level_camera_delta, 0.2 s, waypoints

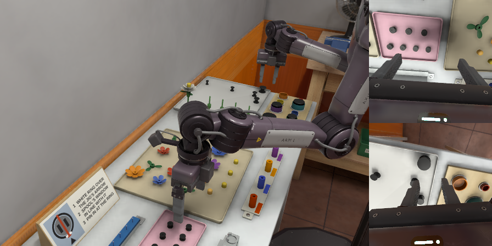R 369 587 1370, 0 100 -1, 98 0 -17, 42. L 39 571 622, 0 100 0, 43 0 90, 110. Base. Camera 662, 2 51 86, 100 -5 0

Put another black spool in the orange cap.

R493518531501500500500 L500500500500500500500 B500501500
